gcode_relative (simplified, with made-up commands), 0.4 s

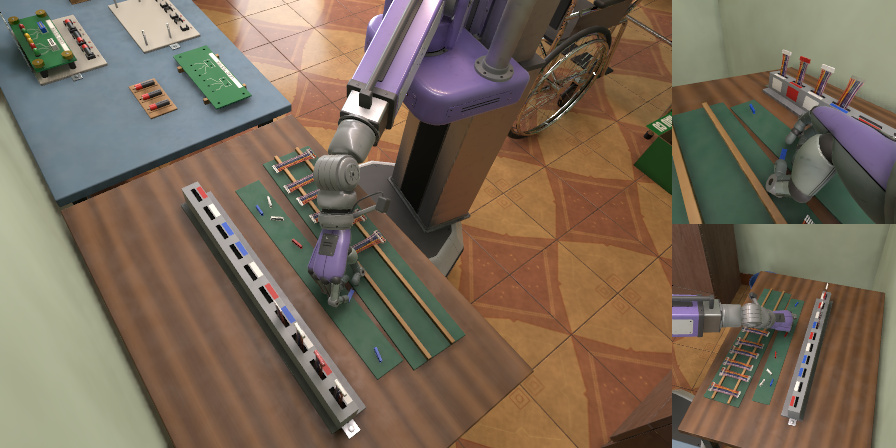R 457 482 814, -25 40 -88, 80 60 4, 11, tips 17 26 104, 18 69 105, 7 36 87, -9 31 78, -18 32 70. Base. Camera 703 803 1593, -30 -50 -81, -90 43 7

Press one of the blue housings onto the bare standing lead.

G91 G1 X0.5 Y0.4 Z-7.8 A0.0 B0.1 C-0.5 S11.1
